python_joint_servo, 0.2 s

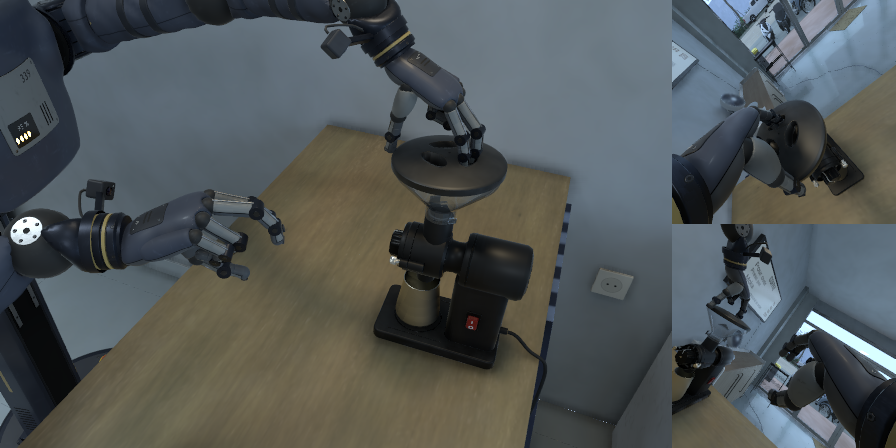R joints 25 67 -22 130 10 -38 61, 569 -253 315, 78 18 -60, 58 14 80, 55, tips 15 12 124, 24 82 125, 6 82 125, -10 40 66, -21 39 60. L joints 106 -4 -97 33 -88 59 -160, 754 -35 337, 10 -2 -100, -94 32 -10, 96, tips 14 11 123, 23 -99 125, 5 -100 126, -10 -42 56, -22 -42 51. Torso joints 727. Base. Camera 730 -697 717, -12 78 -61, 99 17 1
right.servo_j([0.445, 1.161, -0.387, 2.276, 0.168, -0.669, 1.070])
right.gripper.move(0.055)
right.move_thumb(0.015, 0.012, 0.124)
right.move_index(0.024, 0.082, 0.125)
right.move_middle(0.006, 0.082, 0.125)
right.move_ring(-0.010, 0.040, 0.066)
right.move_little(-0.021, 0.039, 0.060)
left.servo_j([1.855, -0.064, -1.701, 0.571, -1.543, 1.026, -2.788])
left.gripper.move(0.096)
left.move_thumb(0.014, 0.011, 0.123)
left.move_index(0.023, -0.099, 0.125)
left.move_middle(0.005, -0.100, 0.126)
left.move_ring(-0.010, -0.042, 0.056)
left.move_little(-0.022, -0.042, 0.051)
torso.move(0.727)
base.move(0.000, 0.000, 0.000)

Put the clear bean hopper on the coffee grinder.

right.servo_j([0.444, 1.161, -0.387, 2.276, 0.167, -0.668, 1.070])
right.move_thumb(0.015, 0.011, 0.124)
right.move_little(-0.021, 0.039, 0.059)
left.servo_j([1.862, -0.075, -1.695, 0.547, -1.536, 1.037, -2.804])
left.move_thumb(0.015, 0.012, 0.123)
left.move_index(0.023, -0.102, 0.125)
left.move_middle(0.005, -0.104, 0.126)
left.move_ring(-0.010, -0.041, 0.058)
left.move_little(-0.021, -0.041, 0.052)
